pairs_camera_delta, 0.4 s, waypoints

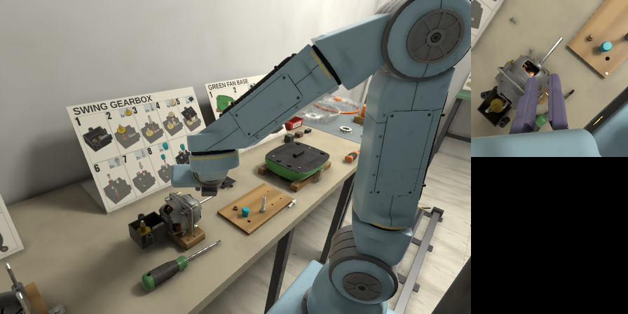R -68 69 632, -15 41 90, 99 0 17, 15. Base. Camera 509, 7 -88 -47

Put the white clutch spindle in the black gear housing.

position x=+81 y=+2 z=+42 rotation rx=-3.7 ry=+28.5 rz=+15.0 | base forward=+0 left=+0 turn_left=+0.0
